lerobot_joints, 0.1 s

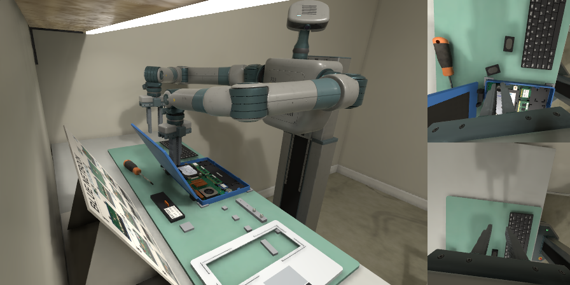R joints 81 64 -78 111 -93 94 -42, 547 -390 102, 0 0 -100, -100 2 0, 38. L joints 88 0 -97 84 89 -82 -171, 563 -128 41, -1 0 -100, -97 -25 1, 12. Torso joints 673. Base. Camera 955 699 462, -54 -77 -34, -83 55 6
{"right_j1.pos": 80.8, "right_j2.pos": 63.5, "right_j3.pos": -78.4, "right_j4.pos": 110.6, "right_j5.pos": -93.0, "right_j6.pos": 94.5, "right_j7.pos": -42.1, "right_grip.pos": 30, "left_j1.pos": 87.8, "left_j2.pos": -0.4, "left_j3.pos": -97.4, "left_j4.pos": 84.2, "left_j5.pos": 88.7, "left_j6.pos": -82.3, "left_j7.pos": -170.5, "left_grip.pos": 9, "t1.pos": 672.5, "forward.pos": 0.0, "left.pos": 0.0, "turn_left.pos": 0.0}

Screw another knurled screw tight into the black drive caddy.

{"right_j1.pos": 80.9, "right_j2.pos": 63.6, "right_j3.pos": -78.3, "right_j4.pos": 110.7, "right_j5.pos": -92.9, "right_j6.pos": 94.6, "right_j7.pos": -42.0, "right_grip.pos": 30, "left_j1.pos": 89.2, "left_j2.pos": 0.1, "left_j3.pos": -96.6, "left_j4.pos": 85.7, "left_j5.pos": 89.3, "left_j6.pos": -82.9, "left_j7.pos": -168.2, "left_grip.pos": 18, "t1.pos": 671.3, "forward.pos": 0.0, "left.pos": 0.1, "turn_left.pos": 0.0}
